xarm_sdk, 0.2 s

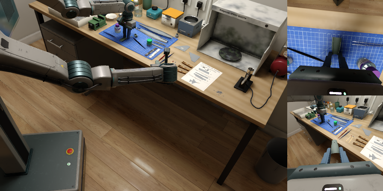R 730 90 895, 0 86 -51, 100 0 0, 27. L 602 572 768, -7 -7 -100, -71 71 0, 21. Camera 513 -819 1640, 11 69 -72, 99 -12 3
right.set_servo_cartesian([730.3, 89.6, 894.6, 179.9, -59.0, 90.1])
right.set_gripper_position(209)
left.set_servo_cartesian([601.9, 572.5, 768.5, 180.0, -5.3, -135.1])
left.set_gripper_position(164)

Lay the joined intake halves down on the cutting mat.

right.set_servo_cartesian([730.2, 89.6, 894.6, 179.8, -59.1, 90.2])
right.set_gripper_position(190)
left.set_servo_cartesian([602.1, 572.3, 772.3, 180.0, -5.3, -135.1])
left.set_gripper_position(141)
